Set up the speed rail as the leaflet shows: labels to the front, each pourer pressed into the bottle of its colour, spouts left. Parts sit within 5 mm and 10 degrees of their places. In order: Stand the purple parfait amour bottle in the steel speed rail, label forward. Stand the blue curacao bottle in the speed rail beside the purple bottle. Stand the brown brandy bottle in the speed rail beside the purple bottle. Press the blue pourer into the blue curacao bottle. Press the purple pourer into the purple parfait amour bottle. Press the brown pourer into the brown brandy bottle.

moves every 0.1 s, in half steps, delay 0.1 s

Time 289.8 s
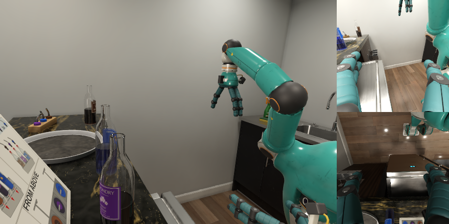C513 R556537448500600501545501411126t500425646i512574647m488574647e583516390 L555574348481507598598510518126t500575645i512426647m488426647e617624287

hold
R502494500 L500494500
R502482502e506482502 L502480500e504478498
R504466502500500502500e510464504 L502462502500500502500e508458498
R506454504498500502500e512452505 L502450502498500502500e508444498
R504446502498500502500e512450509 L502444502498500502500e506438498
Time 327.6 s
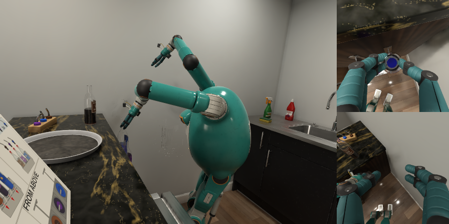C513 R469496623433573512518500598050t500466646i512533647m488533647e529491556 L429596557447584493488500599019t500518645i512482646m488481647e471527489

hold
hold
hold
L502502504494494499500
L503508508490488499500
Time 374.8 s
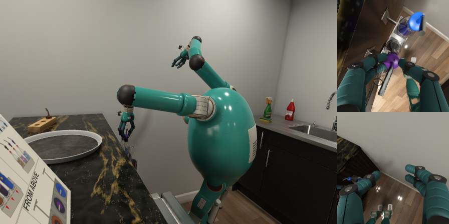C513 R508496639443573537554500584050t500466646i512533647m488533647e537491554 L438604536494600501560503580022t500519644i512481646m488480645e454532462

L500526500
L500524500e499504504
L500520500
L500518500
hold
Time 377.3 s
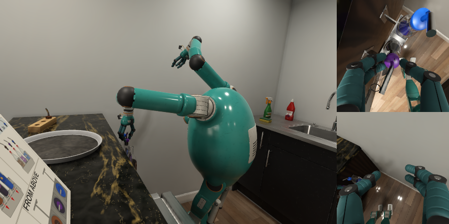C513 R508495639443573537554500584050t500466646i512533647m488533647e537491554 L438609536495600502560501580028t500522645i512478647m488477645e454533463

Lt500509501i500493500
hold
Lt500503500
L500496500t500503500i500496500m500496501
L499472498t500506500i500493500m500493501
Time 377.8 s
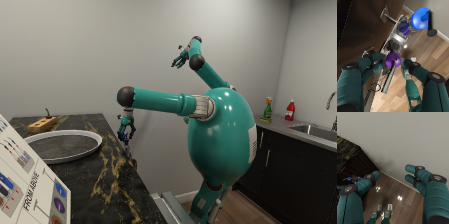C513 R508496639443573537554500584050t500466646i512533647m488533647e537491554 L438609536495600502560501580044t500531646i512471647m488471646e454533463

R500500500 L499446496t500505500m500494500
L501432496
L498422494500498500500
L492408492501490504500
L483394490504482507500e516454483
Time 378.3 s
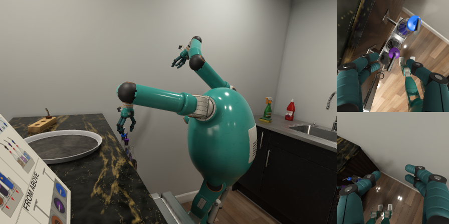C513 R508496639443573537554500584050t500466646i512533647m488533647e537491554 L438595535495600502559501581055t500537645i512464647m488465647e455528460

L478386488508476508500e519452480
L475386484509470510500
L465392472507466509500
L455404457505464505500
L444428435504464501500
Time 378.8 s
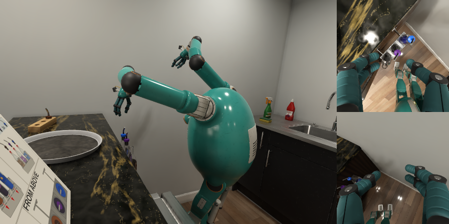C513 R508496639443573537554500584050t500466646i512533647m488533647e537491554 L432568532486599506541500591056t500537645i512464647m488464646e460517455

L437450418501464498500
L433470409500466494500
L430484406497468490500
L431492403497468490500e506498490
L434492406498470492500
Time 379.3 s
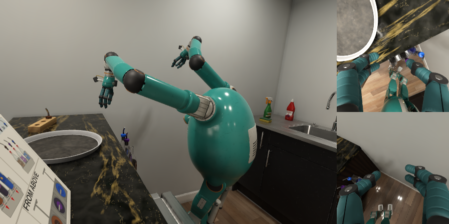C513 R508496638443573537554500584050t500466646i512533647m488533647e537491554 L414552508488599503506498600056t500537645i512464647m488464646e464515449

L444492418498474492500
L458498439496480495500
L476498467498490499500
hold
hold
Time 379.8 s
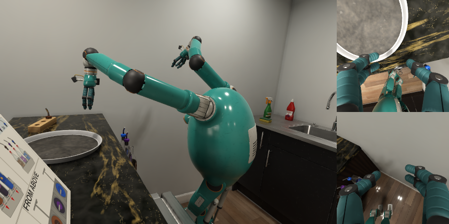C513 R508496639443573537554500584050t500466646i512533647m488533647e537491554 L401551489494600500485499599056t500537645i512464647m488464646e464515449

hold
B501501499
L498500501 B506504493
B515510482
B526517470
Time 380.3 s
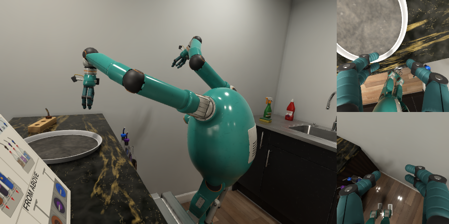C513 R508495639443573537555500584050t500466646i512533647m488533647e536491554 L401550490494600499485500599056t500537645i512464647m488464646e462515450

B536523459
B543527450
B548529445
B548530444
B547529446
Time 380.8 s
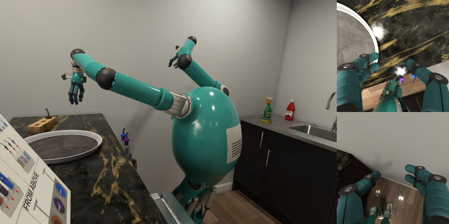C513 R503496647449573545566500575050t500466646i512533647m488533647e517491560 L375551515494600500500500600056t500537645i512464647m488464646e427515469

B542526451
B535522458
B526517469
B516510482
hold
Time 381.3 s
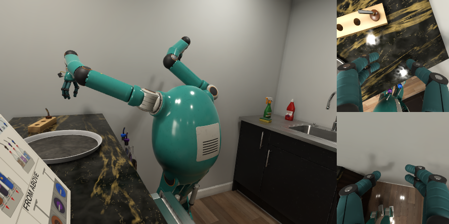C513 R498496659458574553579500562050t500466646i512533647m488533647e498491569 L348551553494600501518500598056t500537645i512464647m488464646e394515496

hold
hold
hold
hold
hold
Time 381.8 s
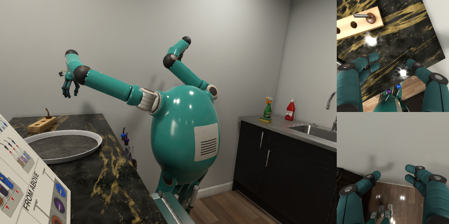C513 R499495660459573554580500560050t500466646i512533647m488533647e497491570 L347550556494600502520500598056t500537645i512464647m488464646e392515498

hold
hold
hold
hold
L476512488
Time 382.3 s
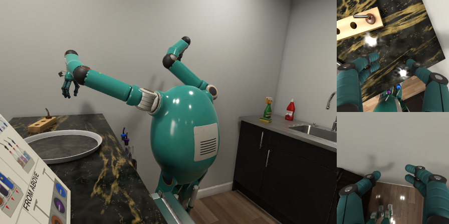C513 R499495660459573554580500560050t500466646i512533647m488533647e497491570 L347550557494600502520500598056t500537645i512464647m488464646e392515498

L453524472
L433534459
L422540453
L419544453
L423542455
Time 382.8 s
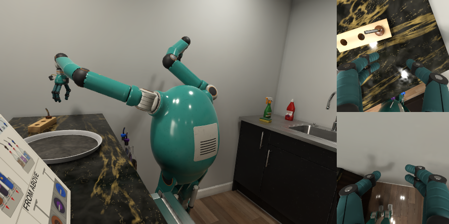C513 R498496660459573554580500560050t500466646i512533647m488533647e497491570 L334557549494600502520500598056t500537645i512464647m488464646e391518499

L435532461
L452524471
L475512486
L492504496498500501500
hold
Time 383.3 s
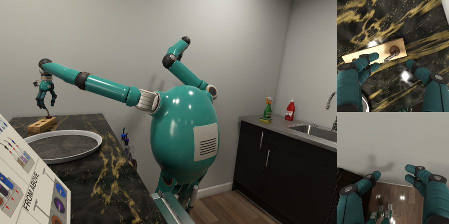C513 R498496660459573554580500560050t500466646i512533647m488533647e497491570 L319565539495600502520499598056t500537645i512464647m488464646e389523509

hold
L498526504
R500500500 L497554507t500496500i500505500m500504500
L497566510t500495500m500505500
L499562508t500499500i500501500m500501500
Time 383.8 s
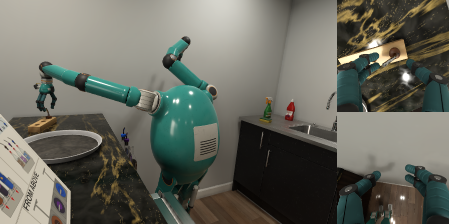C513 R499496660459573554580500560050t500466646i512533647m488533647e497491570 L318571540494600501520500598055t500536645i512464647m488465646e388526508

L500550507t500491498i500507498m500507499
L500534503t500498500i500502500m500502500
L500518500t500491498i500508499m500507499
L500508500t500502501i500499501m500499501
Lt500503501
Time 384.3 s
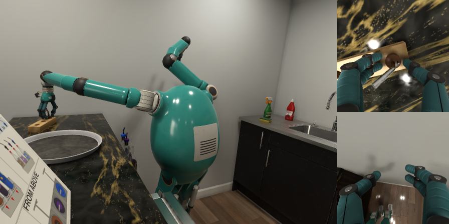C513 R499495660459573554580500560050t500466646i512533647m488533647e497491570 L318582541494600501520500598041t500529645i512471646m488471646e388530505

L500508503500500500500t500498501i500503500m500502501
Li500505500m500503501
hold
L500508500t500495500i500505500
Lt500495500i500505500m500504501
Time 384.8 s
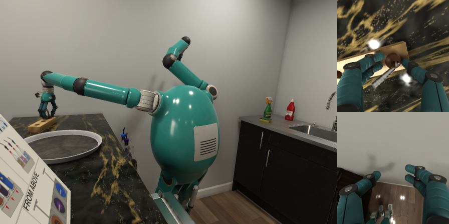C513 R499496660459573554580500560050t500466646i512533647m488533647e497491570 L318582541494600500520501598036t500526645i512475647m488471646e388530506

Lt500495500i500505500
Lt500499500i500505500m500499501
Lt500501500i500502500
Lt500487496i500509497m500509499
Lt500474489i500519492m500519495
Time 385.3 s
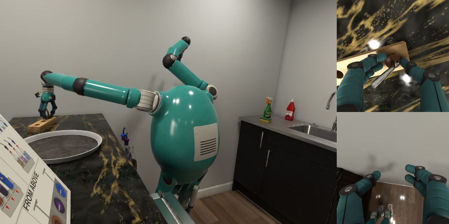C513 R499496660459573554580500560050t500466646i512533647m488533647e497491570 L318582541494600500520501598031t500523646i512480647m488472646e388530505

Lt500466482i500526488m500527491
Li500528487m500520493
Lt500469483i500531486m500517494
hold
hold
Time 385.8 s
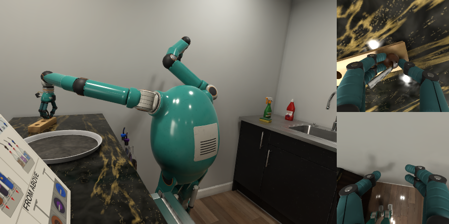C513 R499496660459573554580500560050t500466646i512533647m488533647e497491570 L318582542493600501520500598022t500519644i512479646m488480644e387530505

L499484498
L502460499
L519438506
L542432517500502500500
L566438529500504500500
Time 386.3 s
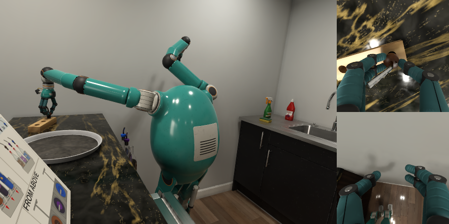C513 R498495660459573554580500560050t500466646i512533647m488533647e497491570 L320575542494600501520500598022t500518644i512479646m488480644e388527505

L581448540500506500500
L586454544500506497500e512472469
L588456543500506497500
L589454544
L590454543499506498500
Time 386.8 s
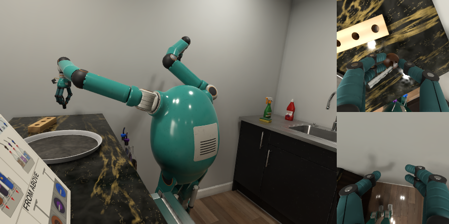C513 R499495660459573554580500560050t500466646i512533647m488533647e497491570 L341560552493600502525500597022t500518644i512479646m488480644e391519495

L588454543499506498500
L582456542500506497500
L569464534
L553474526499504498500
L528486514
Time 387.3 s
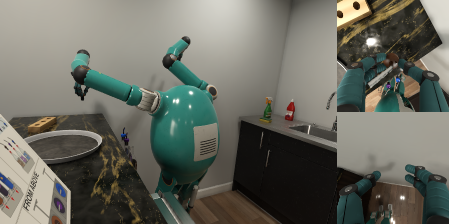C513 R499495660459573554580500560050t500466646i512533647m488533647e497491570 L363548564494600502529500596022t500518644i512479646m488480644e392514497

hold
L500500500502500499500
hold
B499500501
B496497507
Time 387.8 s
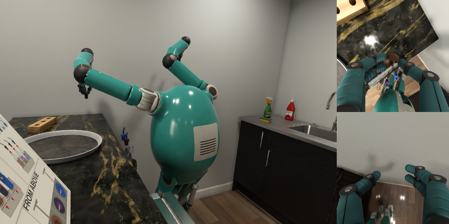C513 R498495660459573554580500560050t500466646i512533647m488533647e497491570 L367546565494600502530500595022t500518644i512479646m488480644e393514498

B490493519
B483487532
B476482545
B470478555
B466474563
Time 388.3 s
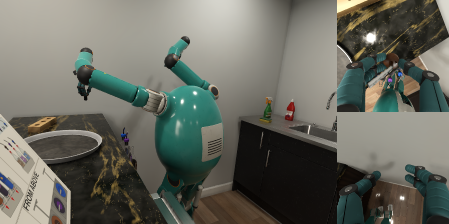C513 R495496657456574551576500566050t500466646i512533647m488533647e502491566 L371546553494600501523500597022t500518644i512479646m488480644e405514484

B464471570
Lt500470484i500532485 B462470573
B462470574
B462470573
B464472569
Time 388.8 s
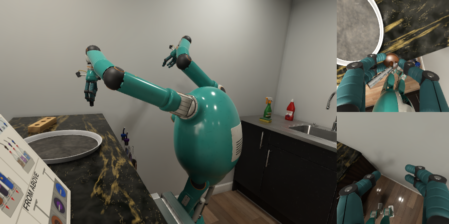C513 R490496641443573537554500584050t500466646i512533647m488533647e520491556 L400546506494600500495500600022t500518644i512479646m488480644e447514451

B468475562
L496502503 B473479553
B478483542
B484488530
B491494517
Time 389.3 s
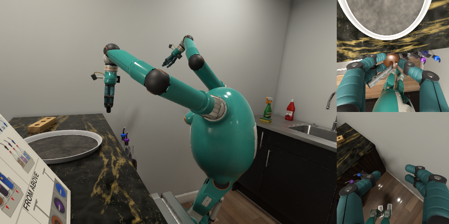C513 R489495628436573523534500594050t500466646i512533647m488533647e536491551 L430546476494600499473500596022t500518644i512479646m488480644e489514433

hold
hold
hold
hold
hold
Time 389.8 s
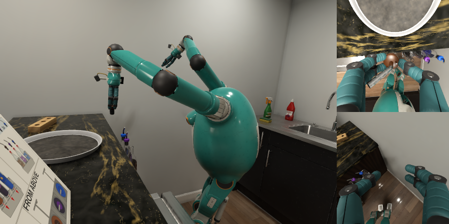C513 R488496626436574521531500595050t500466646i512533647m488533647e538491551 L434547473494600498470500595022t500518644i512479646m488480644e494514432

hold
hold
hold
hold
hold
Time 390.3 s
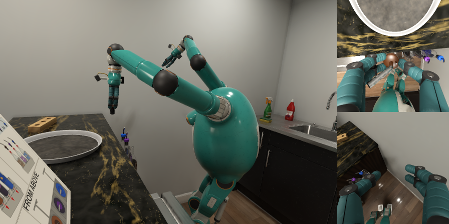C513 R488496626435573521531500595050t500466646i512533647m488533647e539491551 L434546473494600498470500595022t500518644i512479646m488480644e494514432

L508526520500506500500
L515554540500510500500
L519574554500512500500
L521584564500514500500
L523588568500512500500t500470485i500533484m500516495
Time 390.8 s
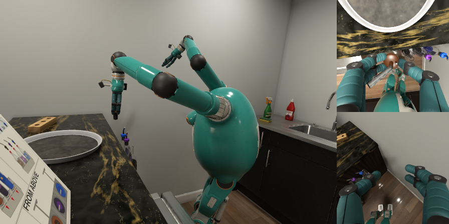C513 R488496626435573521531500595050t500466646i512533647m488533647e539491551 L437556480494600498476500597022t500518644i512479646m488480644e493516431

L525588568500510500500
L523580562502508500500
L521576560
L521568554500504500500e478516522
L521566552e476516526
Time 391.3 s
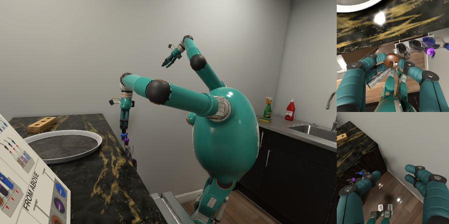C513 R488495626435573521531500595050t500466646i512533647m488533647e539491551 L443579498494600499485500599022t500518644i512479646m488480645e488523435

L519564552500502500500e477520528
L519564550502502500500
L515556546502504500500
L513550538
L508528522
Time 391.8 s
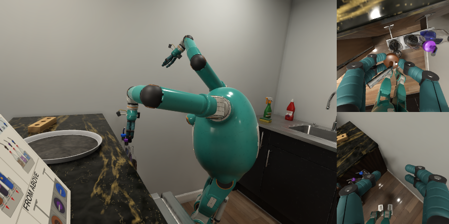C513 R489495626435573521531500595050t500466646i512533647m488533647e539491551 L449596511494600499488500599022t500518644i512479646m488480645e481529443

hold
hold
hold
L498508504496500500500
L496514506492498500500
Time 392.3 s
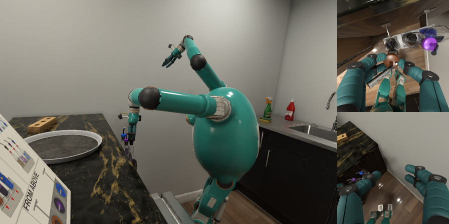C513 R489495626435573521531500595050t500466646i512533647m488533647e539491551 L450600514494600499488500599022t500518644i512479646m488480645e480531445

L496510504492498500500
L498504502
L500508500
L502516500
L500524500
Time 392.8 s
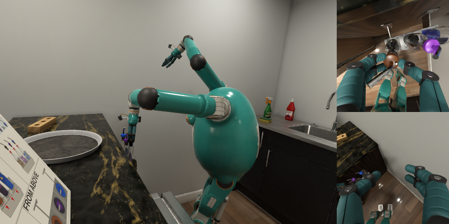C513 R488495626435573521531500595050t500466646i512533647m488533647e539491551 L449603515494600495487504599022t500518644i512479646m488480645e478532448

L500530500
L500530500
L500526500
L500522500
L500520500
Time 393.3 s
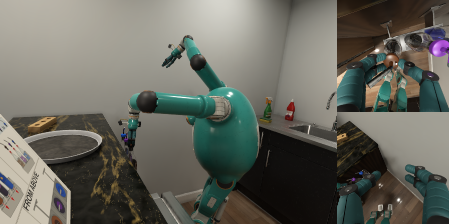C513 R488496626435573521531500595050t500466646i512533647m488533647e539491551 L449610515494600495487504599022t500518644i512479646m488480645e477536449

hold
L500516498500500498500
Lt500469483i500528488m500520492
hold
L500508498
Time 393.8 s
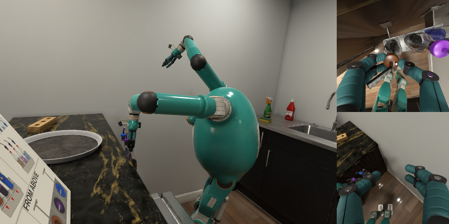C513 R489496626435573521531500595050t500466646i512533647m488533647e539491551 L449611515494600495487504599022t500518644i512479646m488480645e477536449

L500500498
L500492498
L500486498
L500484500t500472485i500527489m500518493
Lt500471485i500528489m500519493
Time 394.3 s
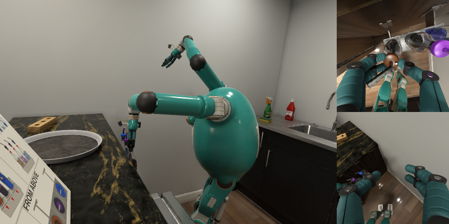C513 R488496626436573521531500595050t500466646i512533647m488533647e539491551 L449610515495600495487505599022t500518644i512479646m488480645e477536449

Lt500470484i500529488m500520493
hold
Lm500520492
hold
L504498500
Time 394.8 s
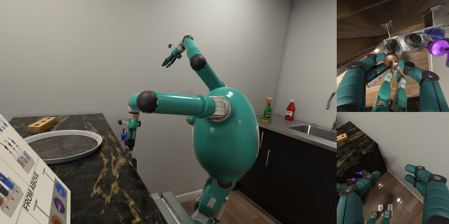C513 R488495626435573521531500595050t500466646i512533647m488533647e539491551 L449609515494600495487504599022t500518644i512479647m488479645e477535449

L506500498
L504506498
L500508500t500478490i500521492m500515495
L500506502t500493498i500507499m500504499
Lt500501500i500499500m500499500
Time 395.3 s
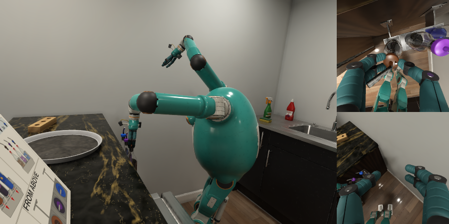C513 R488495626435573521531500595050t500466646i512533647m488533647e539491551 L450610515494600495487504599022t500518644i512478647m488479645e477536448

Lt500502500i500498500m500498500
Lt500503500i500497500m500497500
Lt500504500i500495500m500495500
Lt500509500i500493500m500493501
Lt500510501m500495501
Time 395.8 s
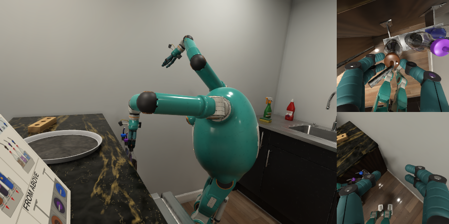C513 R488496626435573521531500595050t500466646i512533647m488533647e539491551 L450610515494600495487504599031t500523645i512475647m488476645e477536449

Lt500507501i500497500
Lt500502500
L500494498t500504500i500496499m500494500
L502472496t500505500i500494499m500493500
L502448494t500505500
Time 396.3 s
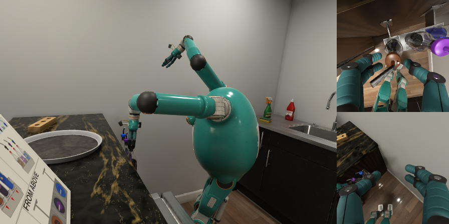C513 R488496626435573521531500595050t500466646i512533647m488533647e539491551 L450610515494600495487504599045t500532645i512469647m488470646e477536448

L504436494i500497500
L508432494e510462492
L522424500498500500500e510456496
L540416505496500500500
L556412513492500502500
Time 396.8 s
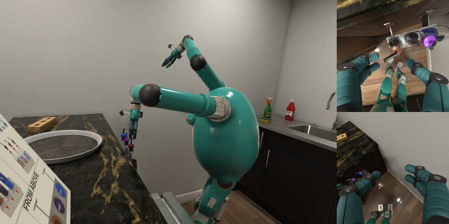C513 R488496626436574521531500595050t500466646i512533647m488533647e539491551 L452593513494600495487504599055t500537645i512464646m488465646e480527446

L566420519492500502500
L574428523494500500500
L576444523
L568478517504502498500
L552508511510504496500
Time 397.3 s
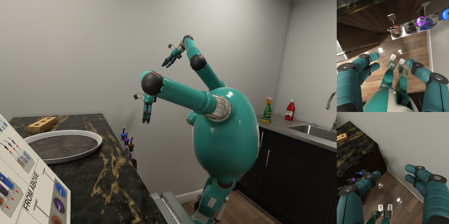C513 R488496626435573521531500595050t500466646i512533647m488533647e539491551 L470572518492599490487509599056t500537645i512464646m488465646e482516450

L528514503
hold
hold
hold
hold
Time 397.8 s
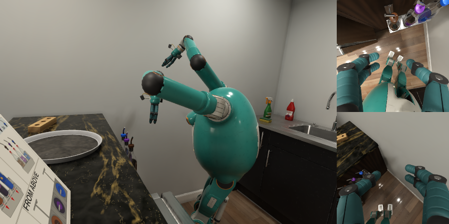C513 R488496626435573521531500595050t500466646i512533647m488533647e539491551 L477573520493600494489505599056t500537645i512464646m488465646e482516448

L500500500
hold
hold
hold
hold
